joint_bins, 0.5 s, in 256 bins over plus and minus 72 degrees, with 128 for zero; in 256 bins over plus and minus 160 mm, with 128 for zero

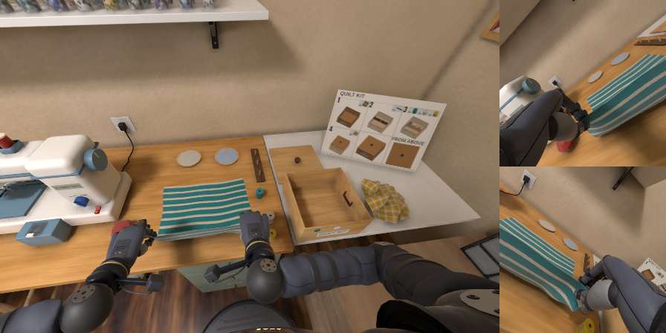R joints 27 26 -84 133 -30 -102 77, 371 -35 111, 38 0 -93, 93 -1 38, 0, tips 17 42 124, 22 56 127, 4 53 126, -12 47 121, -28 49 109. L joints 14 75 -69 143 -27 -67 95, 373 247 110, 38 0 -92, -92 1 -38, 1, tips 16 -47 123, 23 -58 128, 5 -68 123, -12 -59 121, -28 -59 109. Torso joints 697. Base. Head -8 48. Camera 128 -11 657, 66 -9 -74, -14 -99 0

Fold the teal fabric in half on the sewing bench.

143 126 165 115 186 137 114 0 128 128 128 128 128 128 128 128 128 128 128 128 128 128 128 164 121 145 109 214 138 89 0 128 128 128 128 128 128 128 129 128 128 128 128 128 129 128 129 128 128 128 128 128
